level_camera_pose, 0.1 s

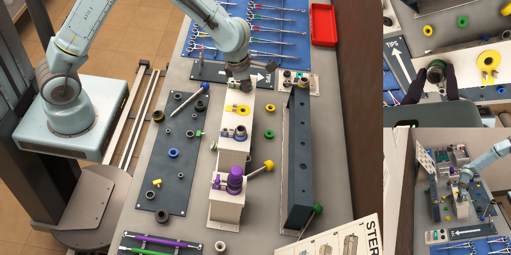R 161 781 792, 31 95 -6, -17 0 -99, 40. Base. Camera 917, 0 77 63, 100 0 0
R540695448531595494483500401040 B500500500

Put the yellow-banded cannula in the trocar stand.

R541695448531595494483500401040
